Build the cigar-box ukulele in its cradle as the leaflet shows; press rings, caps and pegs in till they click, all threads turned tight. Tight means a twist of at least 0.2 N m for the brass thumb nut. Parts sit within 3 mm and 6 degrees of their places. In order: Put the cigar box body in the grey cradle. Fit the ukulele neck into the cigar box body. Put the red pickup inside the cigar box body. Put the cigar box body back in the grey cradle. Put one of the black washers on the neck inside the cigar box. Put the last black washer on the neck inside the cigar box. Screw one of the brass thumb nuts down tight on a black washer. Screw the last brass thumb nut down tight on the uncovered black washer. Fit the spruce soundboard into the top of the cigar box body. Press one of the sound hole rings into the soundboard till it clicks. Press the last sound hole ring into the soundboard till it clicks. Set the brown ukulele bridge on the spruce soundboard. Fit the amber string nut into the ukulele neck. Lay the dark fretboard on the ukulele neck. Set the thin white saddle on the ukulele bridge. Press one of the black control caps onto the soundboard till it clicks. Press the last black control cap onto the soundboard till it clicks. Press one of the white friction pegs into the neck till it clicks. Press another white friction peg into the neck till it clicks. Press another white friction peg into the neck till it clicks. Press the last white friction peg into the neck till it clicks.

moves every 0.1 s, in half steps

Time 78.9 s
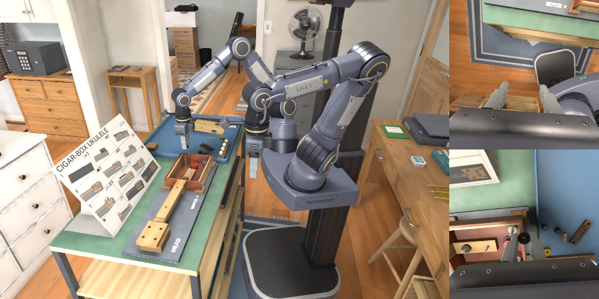C531 R456660533500600500521500598021e512562566 L521621431500600500517500599058e592548453

R522510400
R521516405
R515522417
R510528441
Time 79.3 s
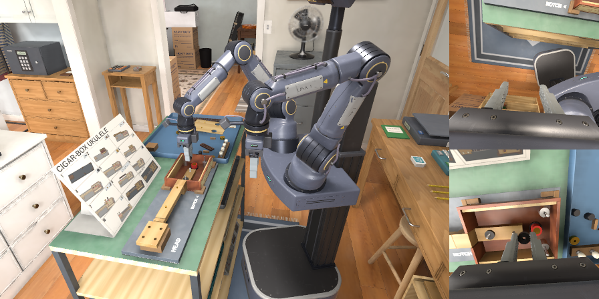C531 R461663513500600500521500598021e511565555 L521621431500600500517500599058e592548453

R504530466
R501522488
hold
R497504500
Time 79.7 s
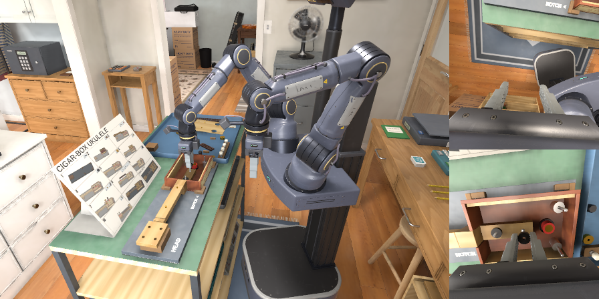C531 R462667508500600500521500598021e510566552 L521621431500600500517500599058e592548453

R497504500
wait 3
R497502500
hold
hold
R496504502
hold
R496506502
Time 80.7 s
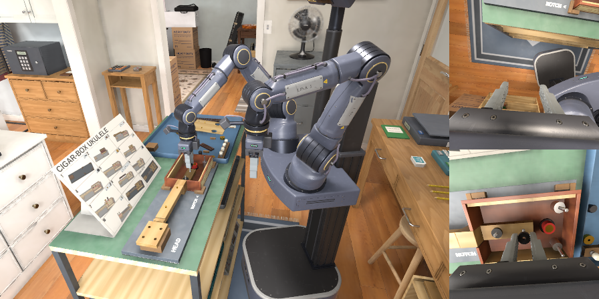C531 R462667508500600500521500598021e510567551 L521621431500600500517500599058e592548453

R497508500
R496512502
R496512502
R496512502
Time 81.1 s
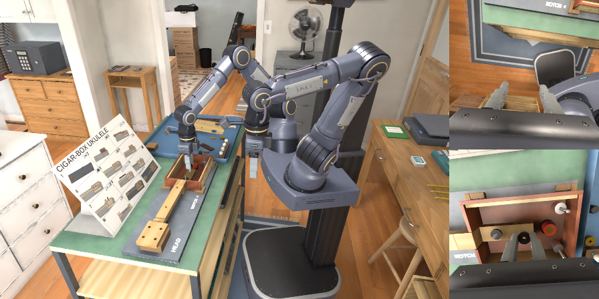C531 R462668508500600500521500598021e509567551 L521621431500600500517500599058e592548453

R497510500
R499510502
R499508502
R496510502
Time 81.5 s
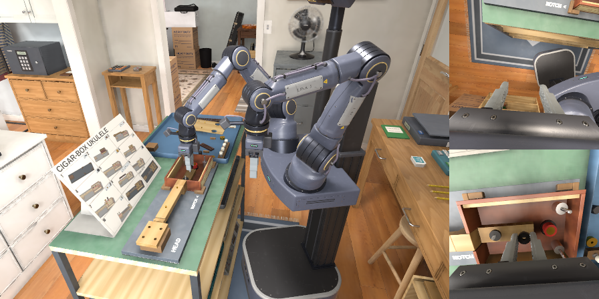C531 R462670508500600500521500598021e509568551 L521621431500600500517500599058e592548453

R496512502
R497514500
R497514500
R497516500
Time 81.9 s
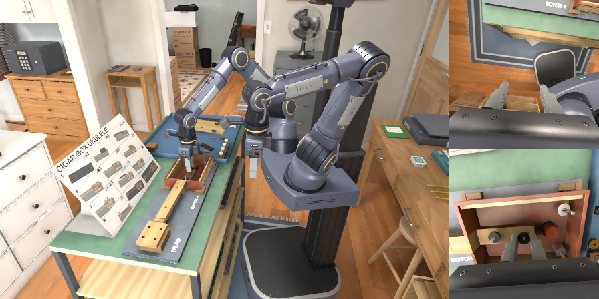C531 R462672508500600500521500598021e508569550 L521621431500600500517500599058e592548453

R498516503
R498514503
R496514502
R497512500
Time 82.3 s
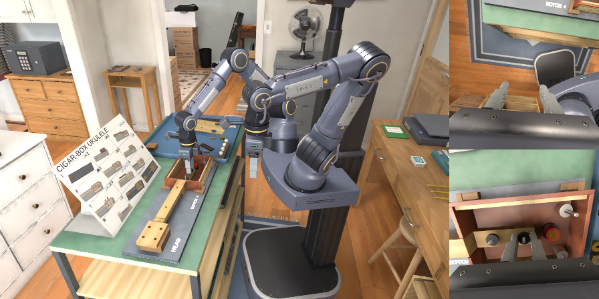C531 R462674508500600500521500598021e507570550 L521621431500600500517500599058e592548453

hold
hold
R499506502500500500510
hold
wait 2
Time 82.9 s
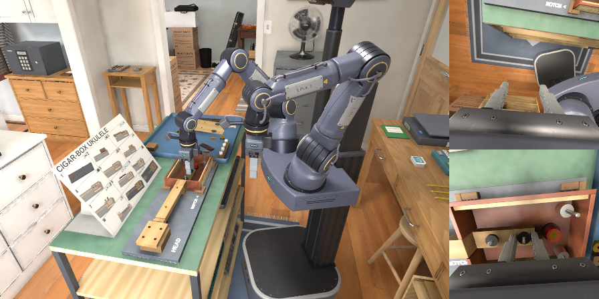C531 R462675508500600500521500598031e507570549 L521621431500600500517500599058e592548453

hold
hold
R498494503
R498476503
R507456517
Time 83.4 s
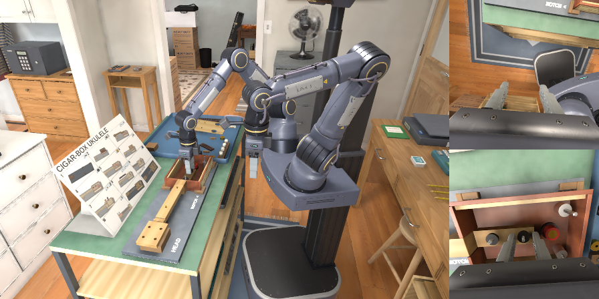C531 R462672508500600500521500598031e508569550 L521621431500600500517500599058e592548453

R521440542
R539448572498500499503
R550468595
R558492608501500498506
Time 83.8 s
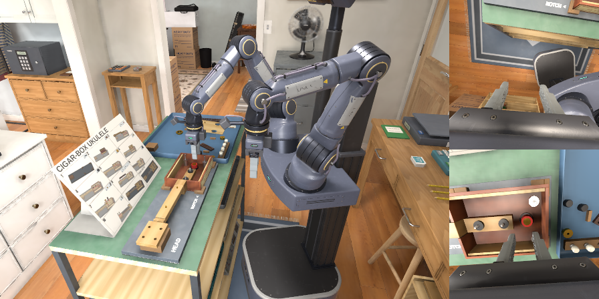C531 R470662522500600499521501598031e517559562 L521621431500600500517500599058e592548453

R561508610
R557528599501500498506
R547550585
R531560559
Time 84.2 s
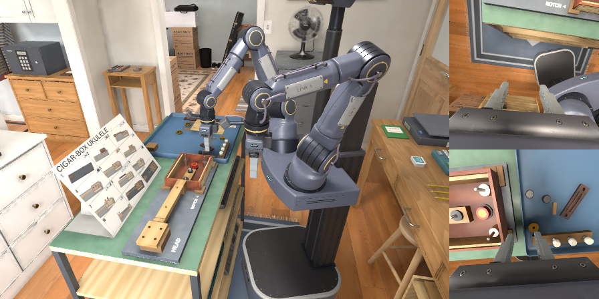C531 R482666542500600500521501598038e525554574 L521621431500600500517500599058e592548453

R514554529
R502538511
hold
R498506503
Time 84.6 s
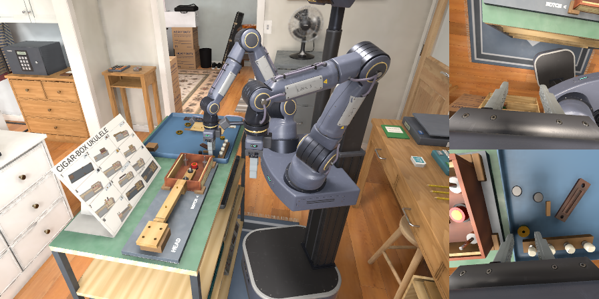C531 R484674546500600500521500598038e522556574 L521621431500600500517500599058e592548453

hold
hold
R496514499500500500480
R496526499500500500462
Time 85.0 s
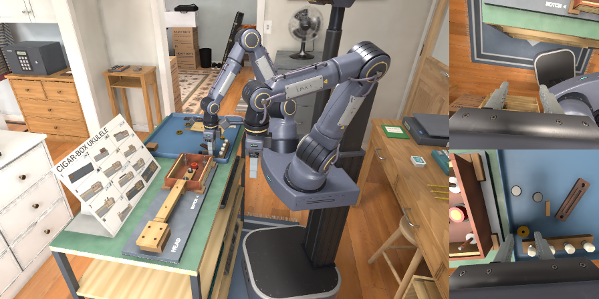C531 R484675546500600500521500598038e520557573 L521621431500600500517500599058e592548453

R497530500
R496526502
R497526505
R500530517
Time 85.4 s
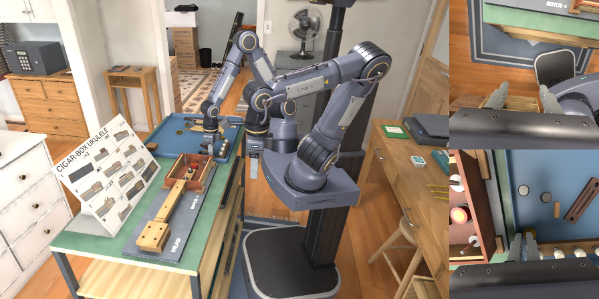C531 R484678544499600499521501598000e518558572 L522621430500600500516500599058e592548453

R494524515
R490510507
R487510508
R485508507
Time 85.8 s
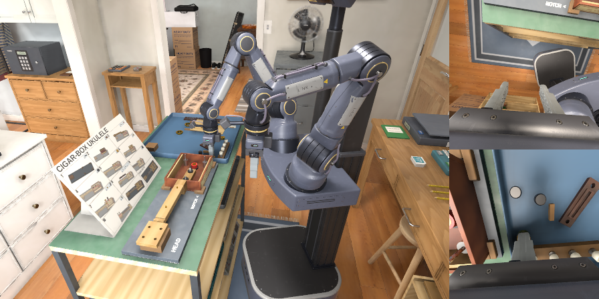C531 R483680546500600500521500598000e516559572 L521621431500600500517500599058e592548453

R488504506
R492498504
R496496502500492500500
R497494500500482500510
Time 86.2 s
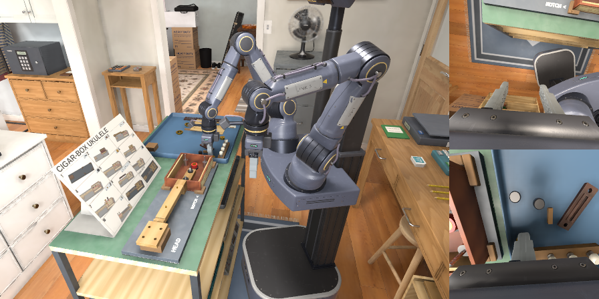C531 R482679547500600500520500598000e517559573 L521621431500600500517500599058e592548453

R497496500500468500508
R497498500500456500510
R499498502500448500500
R499496502500444500515
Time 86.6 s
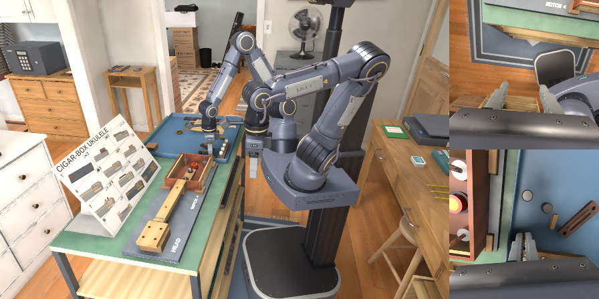C531 R482678547500600500490500600009e517559575 L521621431500600500517500599058e592548453

R497496500498440499500
R497496500498440499505
R499498502500442500500
R499496502500442500505
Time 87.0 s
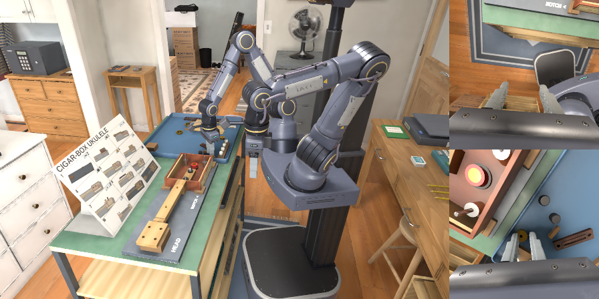C531 R482677547500600500449500586020e517559580 L521621431500600500517500599058e592548453

R497496500500442500500
R497496500500440500504
R497496500500442500500
R498496503500444500504
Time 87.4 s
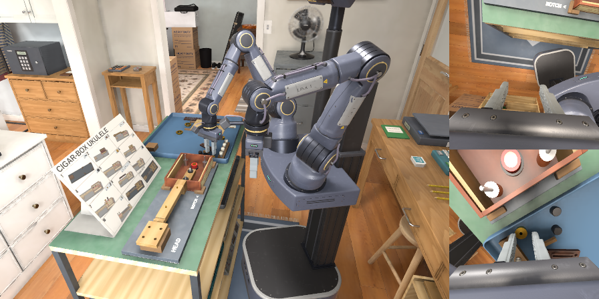C531 R482675547500600500415500553033e517559584 L521621431500600500517500599058e592548453

R497498500500446500500
R499498502500452500500
R497500500498464499500
R496500502498476499500
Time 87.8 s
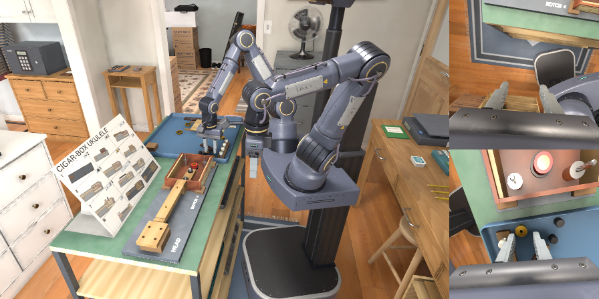C531 R483674547500600500404500527033e517560586 L521621431500600500517500599058e592548453

R497502500500488500500
hold
hold
hold
